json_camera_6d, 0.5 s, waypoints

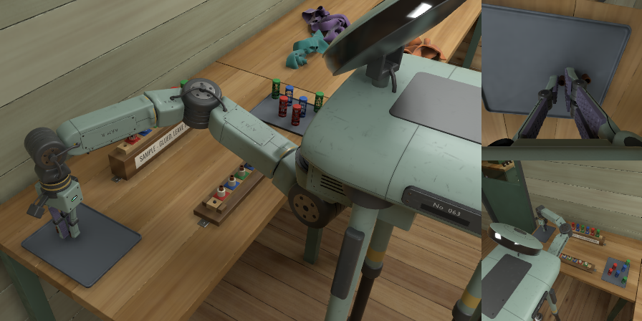R -407 165 1137, -2 77 63, -90 -29 33, 10. Base. Camera 882, 1 -77 -63
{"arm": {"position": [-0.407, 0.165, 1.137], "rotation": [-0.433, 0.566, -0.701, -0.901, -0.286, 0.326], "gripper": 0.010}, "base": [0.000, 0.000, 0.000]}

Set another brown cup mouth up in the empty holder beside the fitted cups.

{"arm": {"position": [-0.399, 0.145, 1.127], "rotation": [-0.433, 0.566, -0.701, -0.901, -0.286, 0.326], "gripper": 0.007}, "base": [0.000, 0.000, 0.000]}
